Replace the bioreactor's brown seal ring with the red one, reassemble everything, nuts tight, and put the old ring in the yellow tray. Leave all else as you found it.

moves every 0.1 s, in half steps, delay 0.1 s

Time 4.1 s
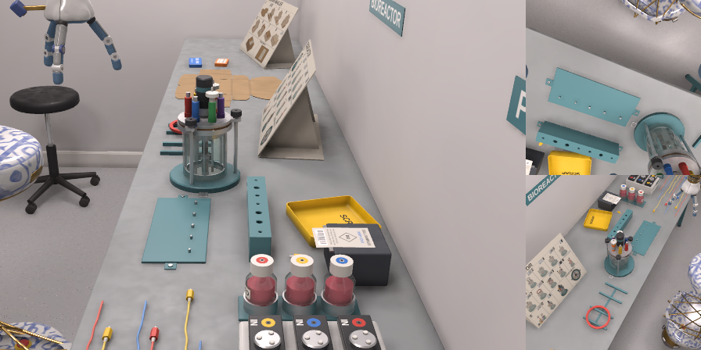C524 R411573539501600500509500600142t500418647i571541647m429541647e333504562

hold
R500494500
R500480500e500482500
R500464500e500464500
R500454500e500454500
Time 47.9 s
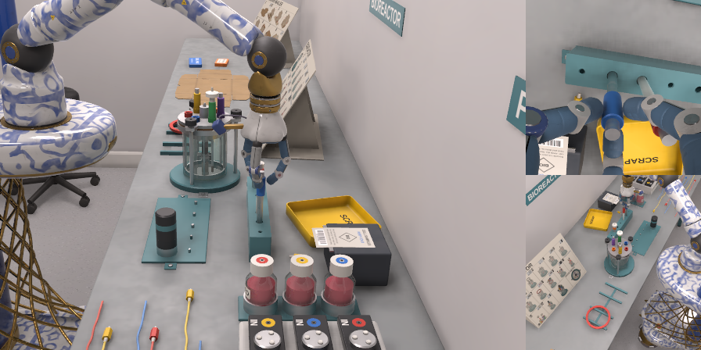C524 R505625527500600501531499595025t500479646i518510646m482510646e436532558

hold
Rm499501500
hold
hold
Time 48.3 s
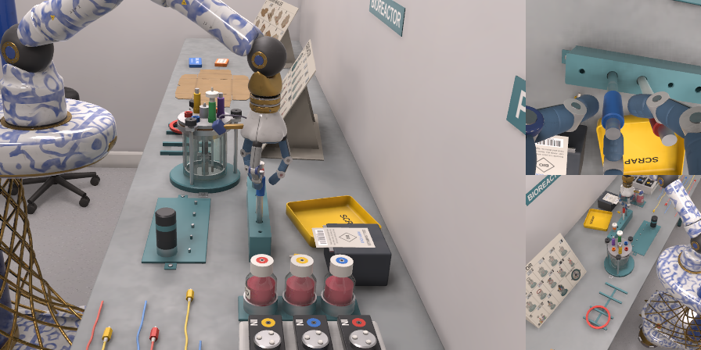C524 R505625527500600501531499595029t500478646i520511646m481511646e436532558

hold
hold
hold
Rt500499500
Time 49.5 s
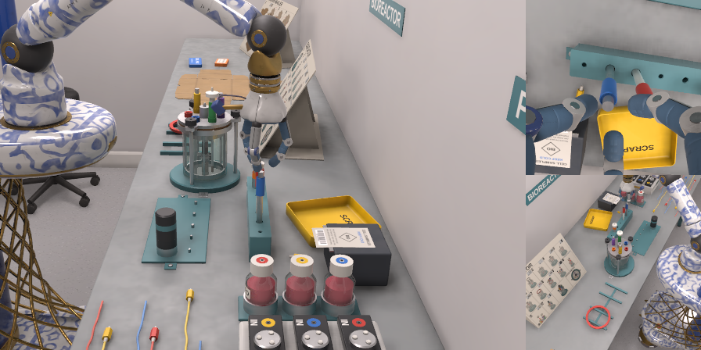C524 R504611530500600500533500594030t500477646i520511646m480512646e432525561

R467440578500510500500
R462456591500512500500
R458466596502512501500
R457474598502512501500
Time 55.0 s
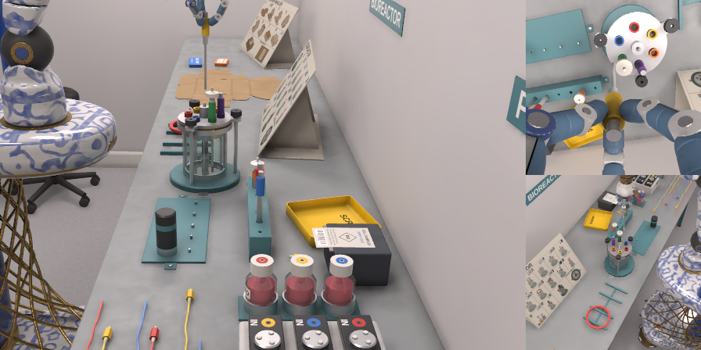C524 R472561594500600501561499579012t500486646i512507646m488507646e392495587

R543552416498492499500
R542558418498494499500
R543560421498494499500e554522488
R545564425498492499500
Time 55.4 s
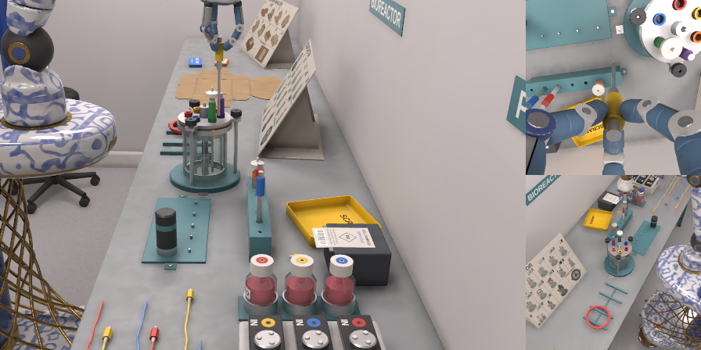C524 R482572577500600501557500582012t500486646i512507646m488507646e403499584

R547566430498492499500
R548568431498492499500
R550568432501492498500
R551570435501494498500
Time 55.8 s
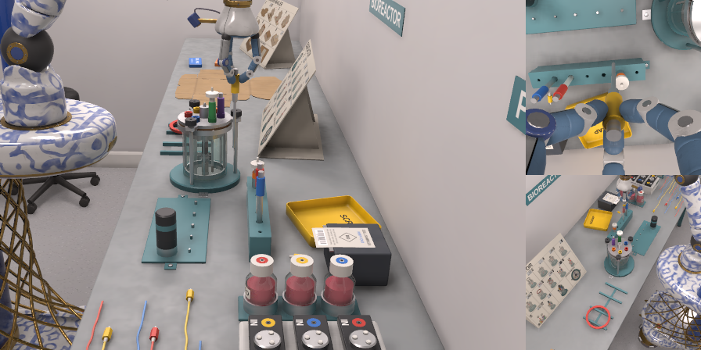C524 R492586561499600500552500586012t500486646i512507646m488507646e417507579

R550572439499494497500
R546570446498494499500
R535560465498494499500
R519548484
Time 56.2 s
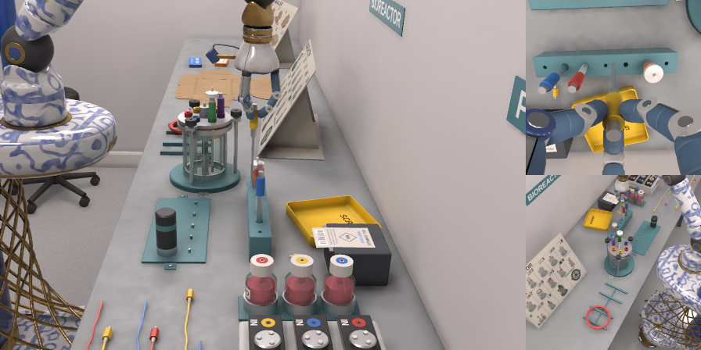C524 R502601549499600501548500588012t500486646i512507646m488507646e429517572

R508526495
hold
hold
hold
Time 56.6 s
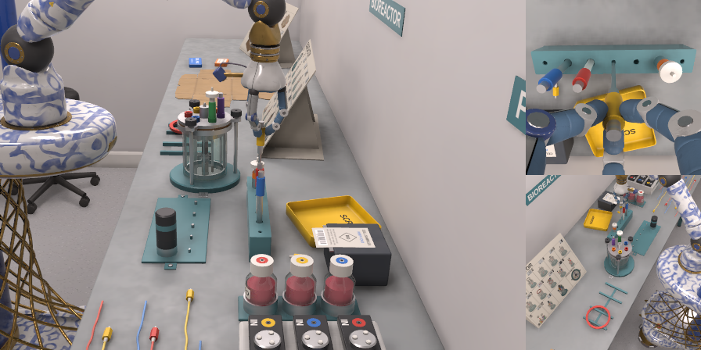C524 R504606548500600500547500588012t500486646i512507646m488507646e430519572

hold
R500500500
R500504500
R500508500
R500510500
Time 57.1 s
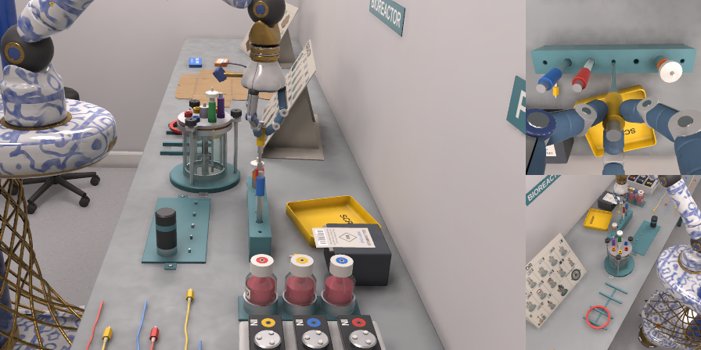C524 R504607548500600500547500588012t500486646i512507646m488507646e431519572

R500510500
R500510500
R500508500
R500508500
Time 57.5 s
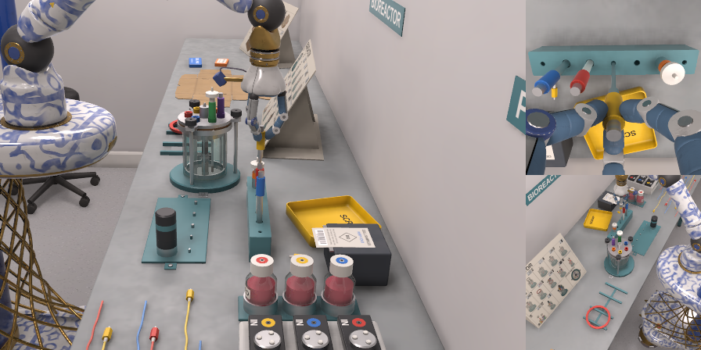C524 R504609548500600500547500588012t500486646i512507646m488507646e431520572

R500508500
R500506500
hold
hold
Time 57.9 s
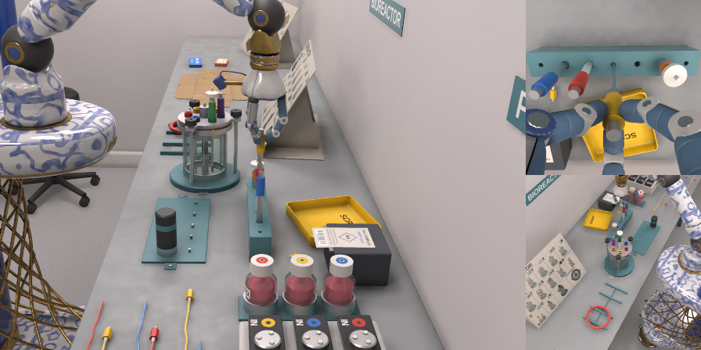C524 R504610548500600500547500588012t500486646i512507646m488507646e432520572

hold
R500516500
R500536500
R500548500
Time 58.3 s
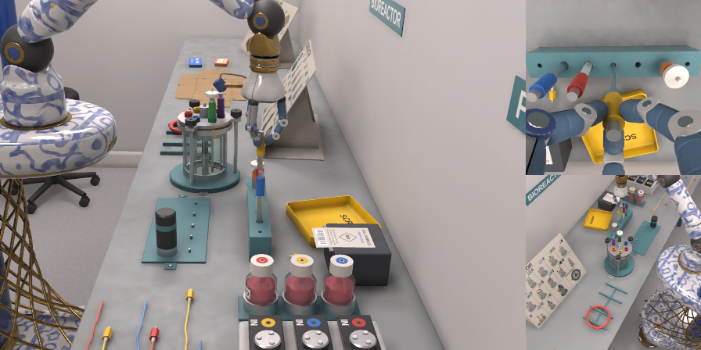C524 R504614548500600500547500588012t500486646i512507646m488507646e433521571

R499548502
R499538502
R500526500
R498512499
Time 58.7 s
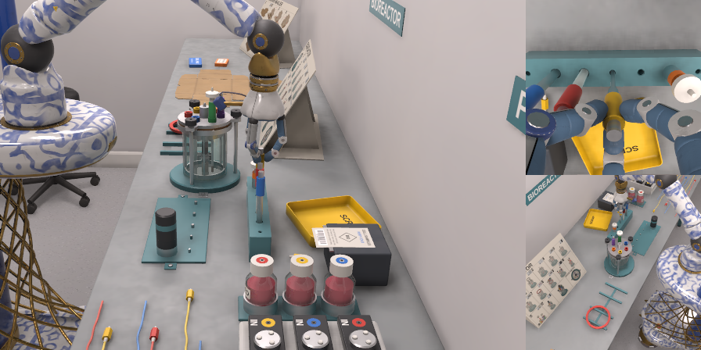C524 R504622548500600500547500588012t500486646i512507646m488507646e435524571

hold
hold
R500500500
Rt500511495i486490492m514492492
Rt500504499i495497498m505497498
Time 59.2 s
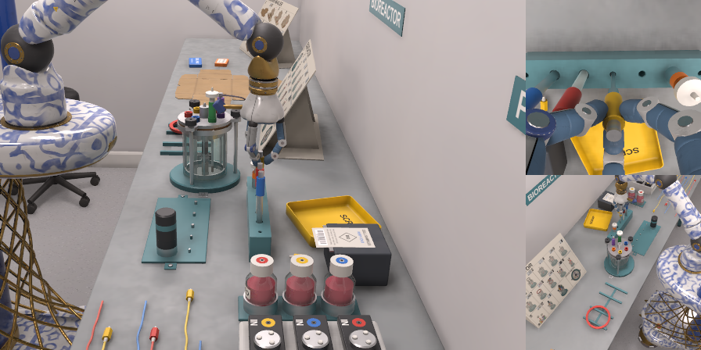C524 R504623548500600500547500588012t500486646i512507646m488507646e435524571

Rt500499500i501500500m499500500
Ri501501500m499501500
Rt500498499i501501499m499501499
Rt500498499i502501499m498501499
Rt500494500i505503500m495503500
Rm494503501
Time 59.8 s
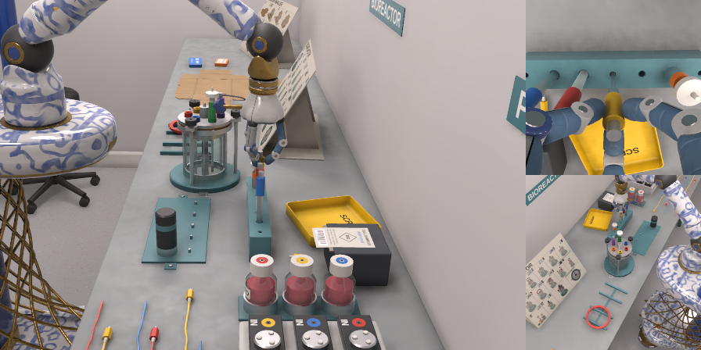C524 R504623548500600500547500588018t500483646i515509646m486508645e435524571

Rt500495501i504502501
hold
hold
hold
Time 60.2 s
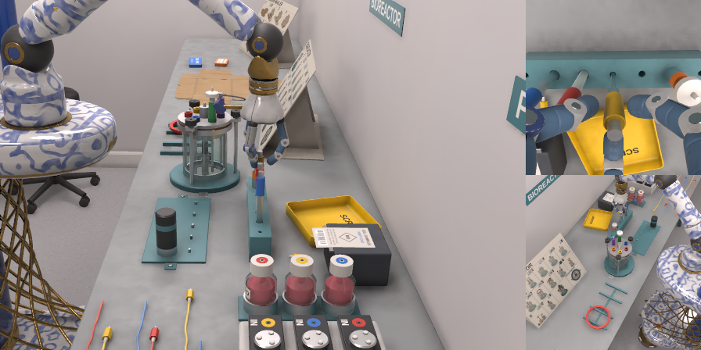C524 R504623548500600500547500588029t500477646i519511647m481511646e435524571

hold
hold
R500474500
R500448504500502500500
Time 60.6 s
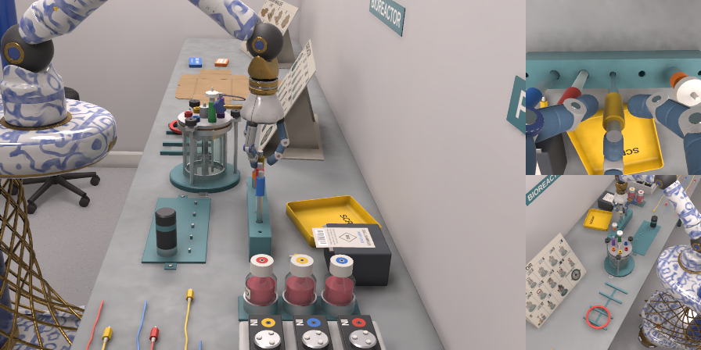C524 R504621548500600500547500588029t500477647i519511647m481511646e434523571

R492434521500512500500
R483432544500522500500
R474438566500530500500
R468448584500534500500
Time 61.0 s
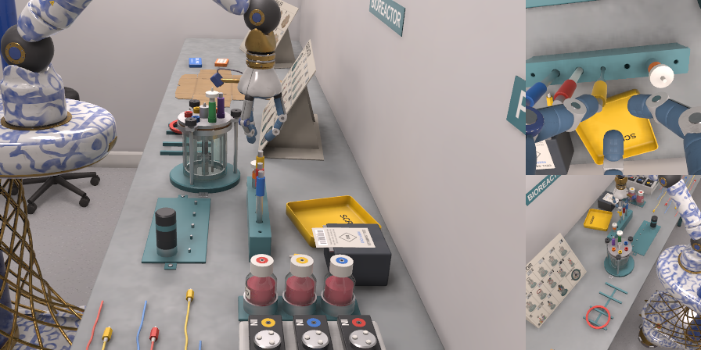C524 R501607556500600500559500581029t500477647i519511647m481511646e427515577

R465456593500534500500
R466460596500534500500
R465464598501534503500
R463466597501534503500
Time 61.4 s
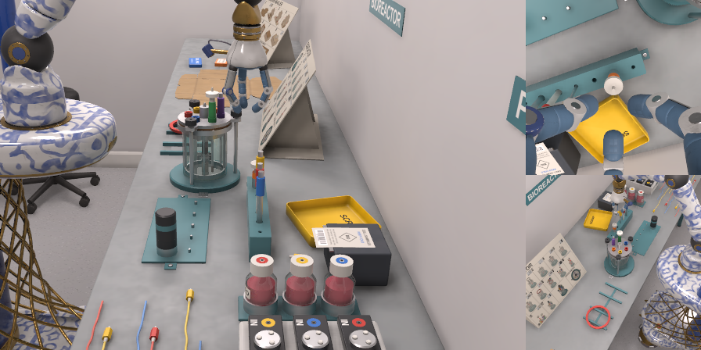C524 R493599577501600500577500563029t500477647i519511647m481511646e418506587

R463470597502532501500e457474544
R462474598500532500500e459478541
R461480600500534500500
R463488597500534500500
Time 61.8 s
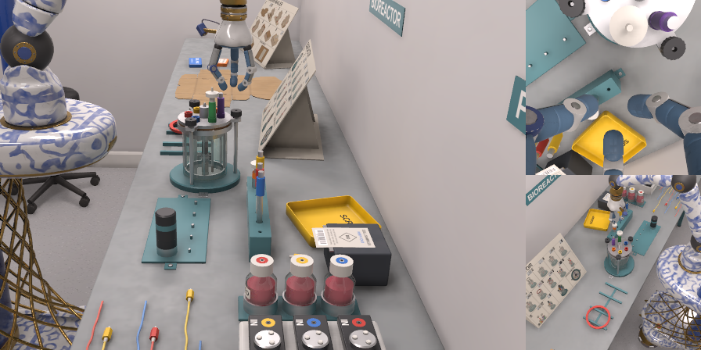C524 R484593598501600500591500543029t500477647i519511647m481511646e408501595

R466508587502532501500
R473530572502528501500
R483558544502520501500
R491574518500512500500
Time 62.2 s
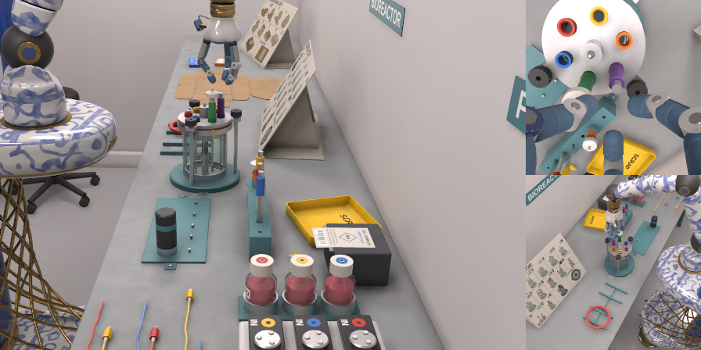C524 R478599613500600500597500523029t500477647i519511647m481511646e406501600

R498568503
R500550500
R500526500
hold
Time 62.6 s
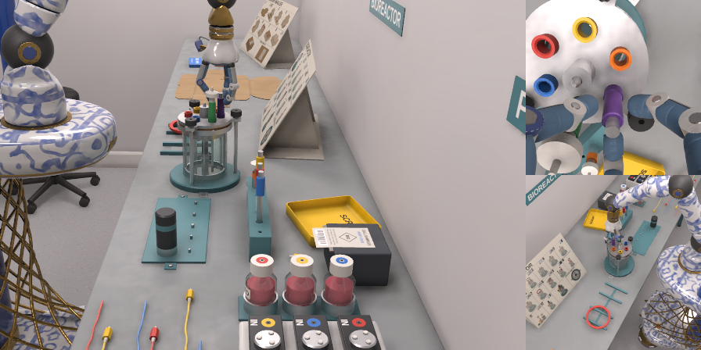C524 R478611613500600500598500521029t500477647i519511647m481511646e411504602

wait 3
Rt500503500i498499500m502499500
Rt500505500i496498500m504498500
Rt500505500
Rt500505500i496497500m504498500
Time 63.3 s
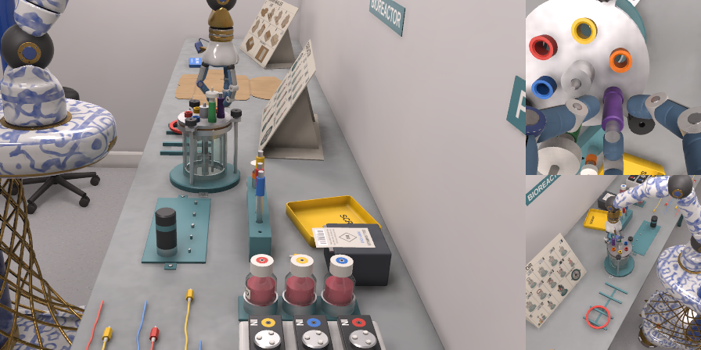C524 R478610613500600500598500521023t500481647i517510647m483510646e411504602

Rt500505500i496497500m504498500
Rt500505500i496497500m504497500
Rt500505500i495498500m504497500
Rt500501499i498499499m502499499
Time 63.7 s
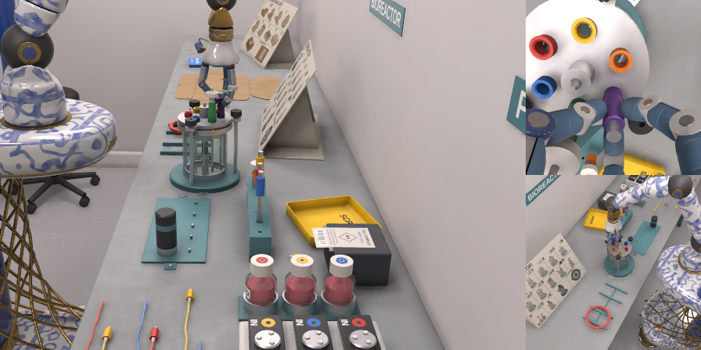C524 R478610613500600500598500521015t500485647i514507647m486508647e411504602

Rt500507496i491495495m509495495
Rt500513493i484491490m516490490
Rt500517491i480488487m520488487
hold
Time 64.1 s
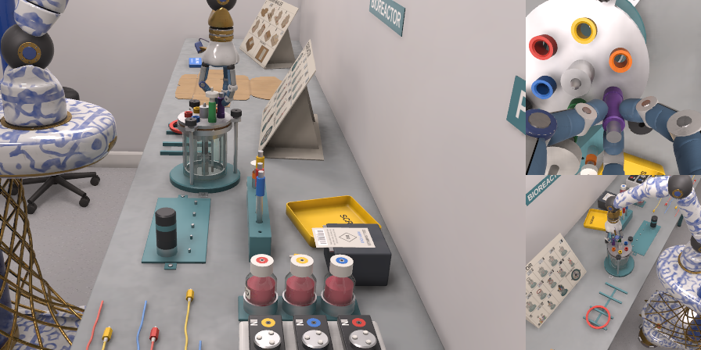C524 R478610613500600500598500521012t500487646i512507646m487508646e411504602

Ri481489487
Rt500513494i484491490m517490490
Rt500510495i487492492m514492492
R500496500
R500478500
R500454500
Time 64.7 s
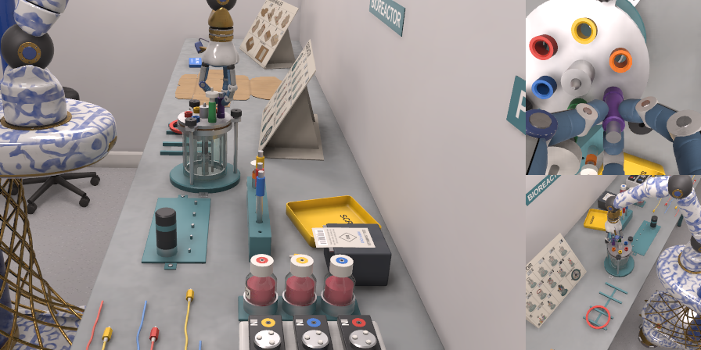C524 R478610613500600500598500521012t500487646i512507646m487508646e410503601

R498426499
R501406498
R501396498t500512494i485491491m516491491
R500392500t500514493i483490489m518490489
